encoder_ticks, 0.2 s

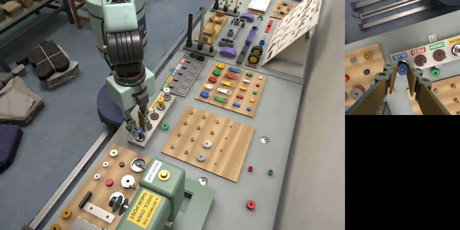R joints 54 46 107 0 27 151, 473 -606 861, 0 0 -100, 41 91 0, 25. Torso joints 149. Base. Camera 817 -1062 1590, -27 59 -76, 91 42 0
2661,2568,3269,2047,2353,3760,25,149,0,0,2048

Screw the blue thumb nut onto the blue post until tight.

2660,2568,3269,2046,2354,3908,20,149,0,0,2048
